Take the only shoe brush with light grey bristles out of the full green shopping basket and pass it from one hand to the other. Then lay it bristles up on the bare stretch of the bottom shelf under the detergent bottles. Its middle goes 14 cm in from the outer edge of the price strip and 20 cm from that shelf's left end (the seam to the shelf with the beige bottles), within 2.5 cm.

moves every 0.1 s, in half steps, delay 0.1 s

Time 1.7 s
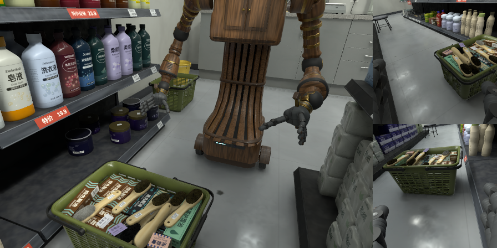C526 R460630555487529405402508516126t500425645i523574647m500574647r477574647e493536639 L586596437429529436439520577126t500576645i523426647m500426647r477426647e659559551

hold
Li500498499r500498499
Li500490495r500490495
Li500486493r500486493
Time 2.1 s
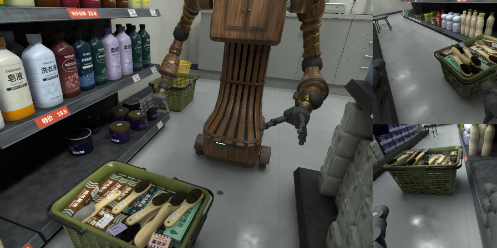C526 R460630555487529405402508516126t500425645i523574647m500574647r477574647e493536639 L586596437429529436439520577126t500576645i523423645m500426647r477423645e659559551

Li500480489r500480489
Li500485491r500485491
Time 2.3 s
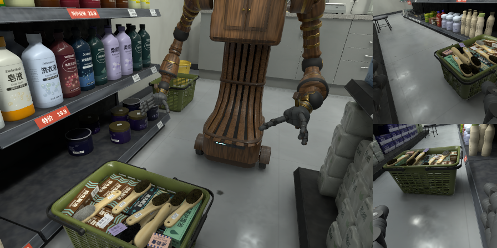C526 R460630555487529405402508516126t500425645i523574647m500574647r477574647e493536639 L586596437429529436439520577126t500576645i523412640m500426647r477412640e659559551

Li500487491r500487491
Li500491493r500491493
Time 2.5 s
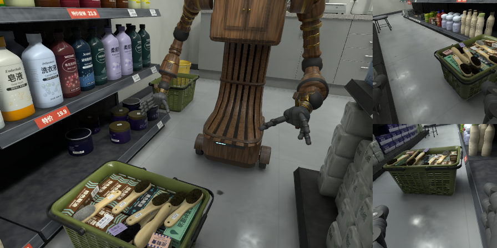C526 R460630555487529405402508516126t500425645i523574647m500574647r477574647e493536639 L586596437429529436439520577126t500576645i523405635m500426647r477405635e659559551

hold
Rt500501500i500499500m500499500r500499500 Lt500499500m500501500
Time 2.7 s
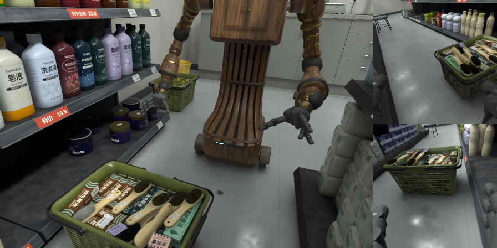C526 R460630555487529405402508516126t500425645i523574647m500574647r477574647e493536639 L586596437429529436439520577126t500576645i523398630m500426647r477398630e659559551

R496502485502502500500t500509500i500491500m500491500r500491500 L497494496500502500500t500491500m500509500
R489504462504504501500t500512500i500488500m500488500r500488500 L489484489500506500500t500488500m500512500
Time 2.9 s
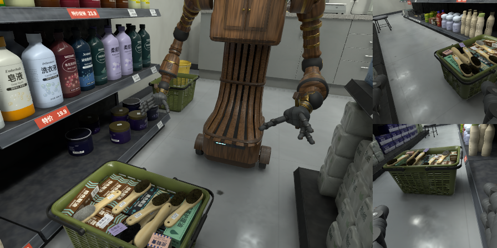C526 R460630555487530405402508516126t500425645i523573647m500573647r477573647e493536639 L586596437429529436439520577126t500575645i523398630m500427647r477398630e659559551

R480506435508506499500t500511499i500489499m500489499r500489499 L482474482500510498500t500489500m500511500
R475506412510510499500t500508499i500490499m500490499r500490499 L479468477500512498500t500491499m500511499
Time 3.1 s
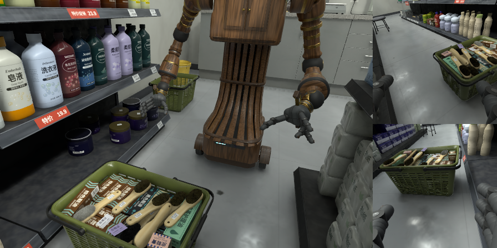C526 R458631547485532407402507519109t500435645i523562647m500562647r477562647e492538637 L584593434426530439443520579110t500565645i523398630m500438647r477398630e659560548

R471502395512512498500t500507500i500489500m500489500r500489500 L473460472502516498500t500493500m500511500
R470494389516512498500t500506500i500488500m500488500r500488500 L470454468502518496500t500494500m500511500
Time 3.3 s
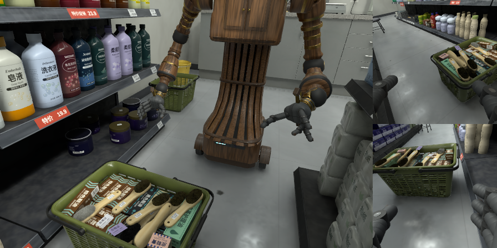C526 R454631536481536409403507523099t500439645i523556646m500556646r477556646e492541633 L581589431423530444447520583099t500561645i523398630m500444647r477398630e658561543

R468486387516512498500t500507500i500488500m500488500r500488500 L466450465502520496500t500494500m500512500
R468478385517514496500t500507500i500488500m500488500r500488500 L464448463502522496500t500493499m500511500
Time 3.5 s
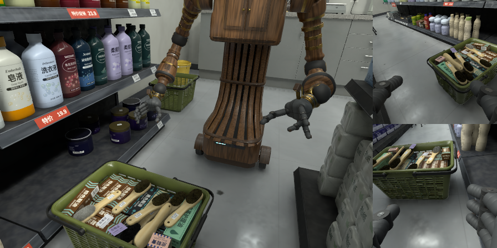C526 R451630523477542412404506528088t500443645i523548647m500548647r477548647e490545628 L577583428420532450454520587089t500558646i523398630m500451647r477398630e657561536

R470470385519514496500t500508499i500488500m500488500r500488500 L465448461505522495500t500492499m500505500
R472462390519514496500t500509499i500488500m500488500r500488500 L465446461505520493500t500492500m500503500
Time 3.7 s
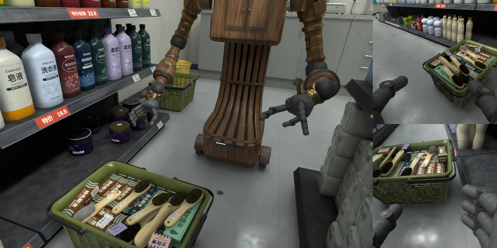C526 R448628513474546415406506533080t500445645i523543647m500543647r477543647e490546626 L574579425417533455460520589081t500555645i523398630m500456647r477398630e656562532

R471454393519516494500t500510500i500489500m500489500r500489500 L462446463505520493500t500491500
R469446395521516495500t500511500i500495500m500495500r500495500 L462446463505522493500t500500501m500505500
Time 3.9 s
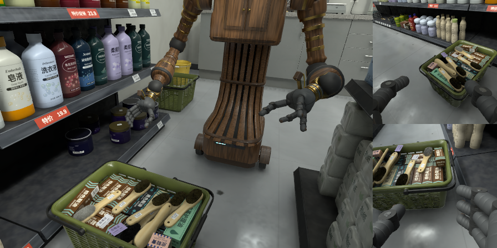C526 R444622498469554422408505540065t500452645i523535647m500535647r477535647e488552616 L569572420414537464469519593075t500549645i523398630m500457647r477398630e650562519

R471436399523516495500t500511500i500496500m500496500r500496500 L463446461505522493500t500492500i500502501m500519498r500502501
R474428406523516493500t500511500 L463446461507520493500t500497500i500499499m500501500r500499499
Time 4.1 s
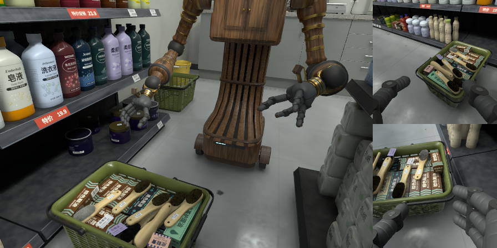C526 R441617489466559427410504544059t500456645i523533647m500533647r477533647e487554611 L565567416413540471476518595072t500549645i523398630m500459647r477398630e648561514

R475422412525518493500t500501500i500499500m500499500r500499500 L462444463507520491500t500496499i500499499m500495500r500499499
R474416416525518491500t500507499i500495499m500495499r500495499 L462444463505520489500t500500499m500495500
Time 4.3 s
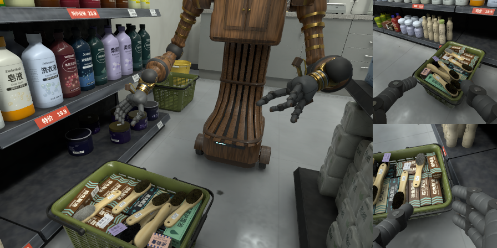C526 R438609479464566435413502550052t500462645i523531647m500531647r477531647e485557601 L561561412412543479484516597062t500545645i523400632m500465646r477400632e642560505

R476410420526516489500t500504500i500499500m500499500r500499500 L463446461505520489500t500499500i500497497m500495500r500497497
R482408423526514487500t500505500 L463446461507520489500t500499500
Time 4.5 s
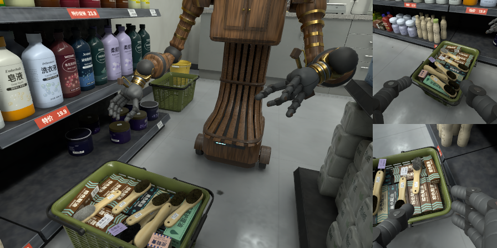C526 R434597468462575446418500557047t500464645i523529646m500529646r477529646e482560581 L556554407413548488494514599066t500545645i523400631m500461646r477400631e632554491

R486406424526512485500t500503500i500499500m500499500r500499500 L463446461508520487500i500497497r500497497
R492404422526510485500t500510498i500495499m500495499r500495499 L462448463506518485500m500499500
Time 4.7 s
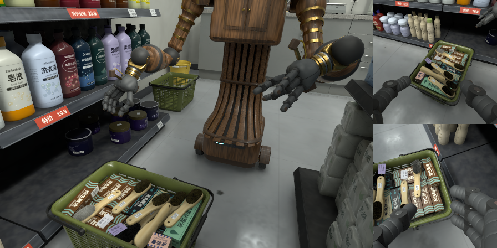C526 R433589462464580453420499560046t500466645i523530646m500530646r477530646e481559574 L553550404414551495501511599068t500544645i523400631m500459646r477400631e629551486

R498406423524506483500t500502500i500501500m500501500r500501500 L464448467506518487500
R504408420522502483500 L468452468506516487500
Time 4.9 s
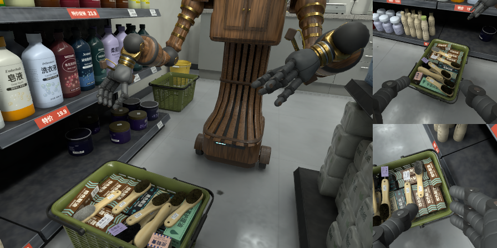C526 R432579453467586462422498562040t500470644i523527646m500527646r477527646e479556556 L548544400417556502508509599068t500544645i523400631m500458646r477400631e622544477

R512412421520498482500 L472458470506514487500
R518418426518496484500 L473462474505512489500
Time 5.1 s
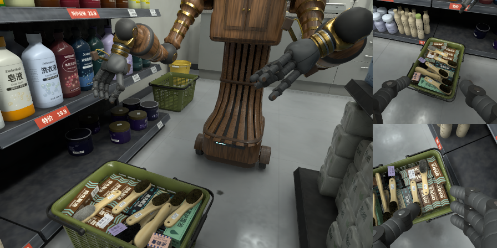C526 R434567442475592471422499562043t500469645i523530646m500530646r477530646e478546533 L544538396421561510516505599068t500544645i523400631m500458646r477400631e613533467

R518428436516494488500 L478466479503510490500
R521438448511492489500 L482470484501508490500
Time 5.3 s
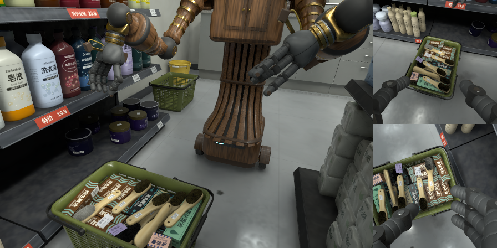C526 R436559435481595476420499560044t500469645i523530646m500530646r477530646e478537521 L542534394424563515521503598068t500544645i523400631m500458646r477400631e609526463

R519450462507492493500 L484478486501506492500
R515464474505494495500 L486480486501504494500
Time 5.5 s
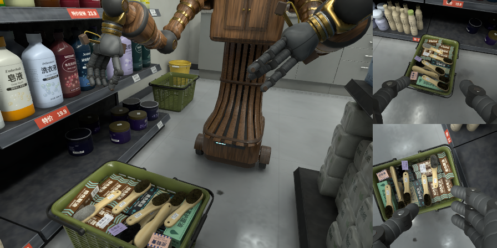C526 R438553430485596479418500558044t500469645i523530646m500530646r477530646e479531515 L540532392426565517523501597068t500544645i523400631m500458646r477400631e607520460

R508478485 L491486491502504496500
R503490494 L496494498500502498500
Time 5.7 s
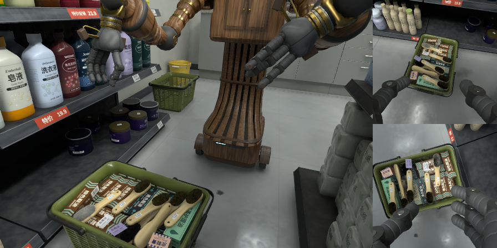C526 R439551429486597480418500557044t500469645i523530646m500530646r477530646e479530513 L539531391427566518525500597068t500544645i523400631m500458646r477400631e606518459

R502498500500500500500
hold
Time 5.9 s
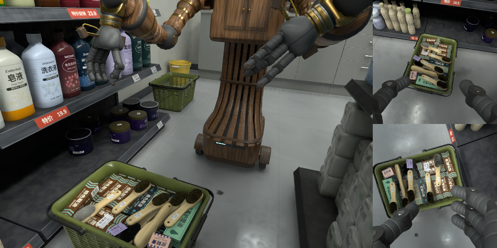C526 R439550428486597480418500557044t500469645i523530646m500530646r477530646e479528512 L539531391428567519525500597068t500544645i523400631m500458646r477400631e605516458

hold
R500502500 L502502500
R500506500e498506500 L502506500e500506500
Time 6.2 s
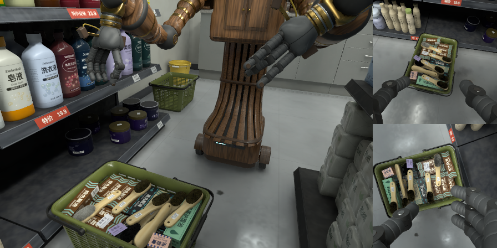C526 R440550428486597480418500557044t500469645i523530646m500530646r477530646e479529512 L539531391428567518525500597068t500544645i523400631m500458646r477400631e605517459

R500512500e498512500 L500512500e500514500
R500520500e498520500 L500520500e500520500
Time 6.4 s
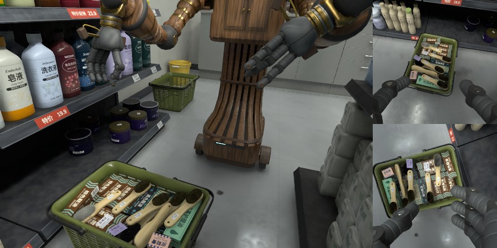C526 R440551428486597480418500557044t500469645i523530646m500530646r477530646e479530512 L539532391428567518525500597068t500544645i523400631m500458646r477400631e605518459

R500526500e498526500 L500526500e500528500
R500532502e498534500 L500532500e500534500
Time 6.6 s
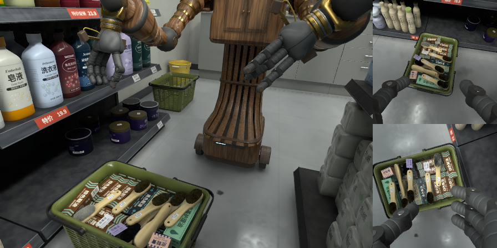C526 R439553428486597480418500557044t500469645i523530646m500530646r477530646e479531512 L539533391428567518525500597068t500544645i523400631m500458646r477400631e605519459

R500538502e498538500 L500536500e500538500
R500544500e500540500 L500542500e500540500
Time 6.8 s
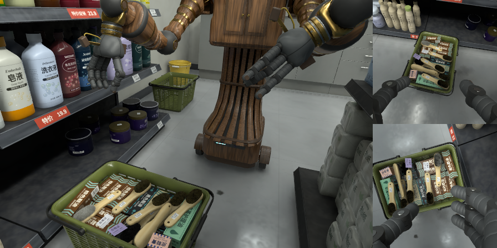C526 R439557428486597480418500557044t500469645i523530646m500530646r477530646e479535512 L539537391428567518525500597068t500544645i523400631m500458646r477400631e605523459

R500548500e500542502 L500548502e500544502
R500546500e500540500 L500546502e500542502
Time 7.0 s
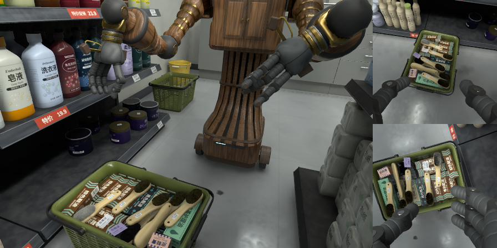C526 R439562428486597480418500557044t500469645i523530646m500530646r477530646e479540512 L539542391428567518525500597068t500544645i523400631m500458646r477400631e605527459

R500536500e500536500 L500536500e500538500
R500534500e500536498 L502536500e500538500
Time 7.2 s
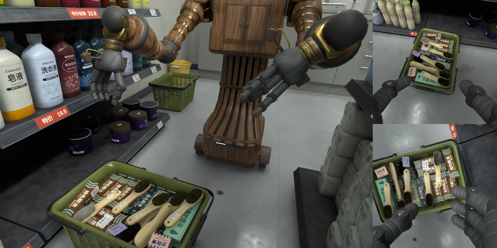C526 R439569428486597480418500557044t500469645i523530646m500530646r477530646e479546513 L539549391428567518525500597068t500544645i523400631m500458646r477400631e605534459

R500534500e498538498 L502536500e500538500
R500540502e500540500 L500540500e500540500
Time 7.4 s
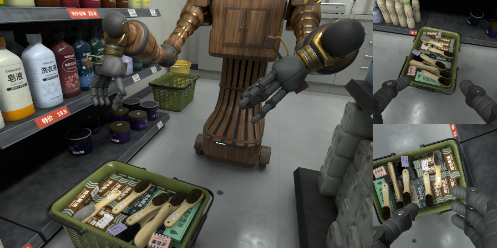C526 R439572428486597480418500557044t500469645i523530646m500530646r477530646e479548512 L539552391428567518525500597068t500544645i523400631m500458646r477400631e605536459

R500538502e500538500 L500536502e500538500
R500536500e500536500 L500534502e500536500
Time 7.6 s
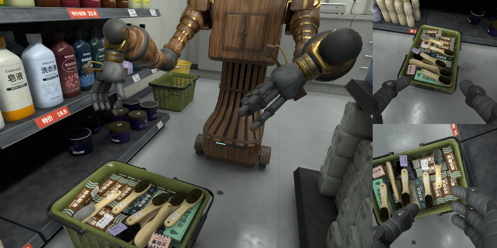C526 R439576428486597480418500557044t500469645i523530646m500530646r477530646e479553513 L539556391428567518525500597068t500544645i523400631m500458646r477400631e605541459

R502532500e500534498 L500534500e500536500
R502534500e500536498 L500536500e500536500
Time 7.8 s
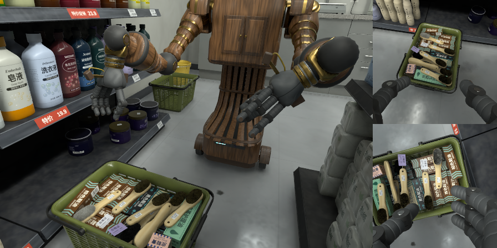C526 R439580428486597480418500557044t500469645i523530646m500530646r477530646e479557513 L539560391428567518525500597068t500544645i523400631m500458646r477400631e605545459

R500536500e500536498 L500536500e500536500
R500536500e498536500 L500536500e500536500
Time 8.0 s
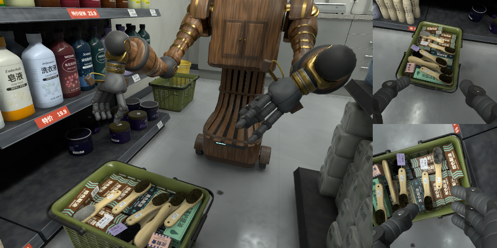C526 R439584428486597480418500557044t500469645i523530646m500530646r477530646e479561513 L539564391428567518525500597068t500544645i523400631m500458646r477400631e605549459

R500536500e498536500 L500536500e500538500
R500536502e498538500 L500536500e500538500
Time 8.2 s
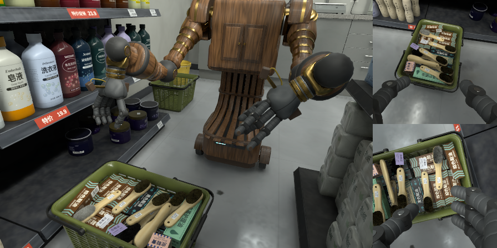C526 R439588428486597480418500557044t500469645i523530646m500530646r477530646e479565513 L539568391428567518525500597068t500544645i523400631m500458646r477400631e605553459

R500536502e498538500 L500536502e500538500
R500534500e500536498 L500532502e500536500
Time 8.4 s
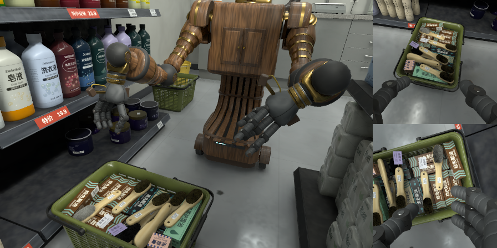C526 R439594429486597480418500557044t500469645i523530646m500530646r477530646e479572513 L539574391428567518525500597068t500544645i523400631m500458646r477400631e605560459

R500534500e500536498 L500534500e500536500
R500536500e500536498 L500536500e500538500
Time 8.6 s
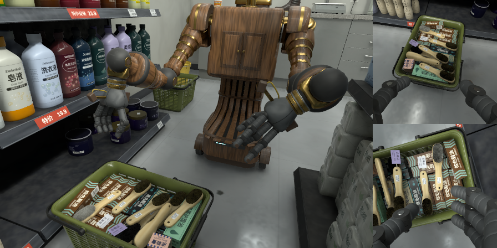C526 R439598428486597480418500557044t500469645i523530646m500530646r477530646e479576513 L539577391428567518525500597068t500544645i523400631m500458646r477400631e605564459

R500538500e500538500 L502538500e500538500
R500536500e500538500 L502536500e500538500
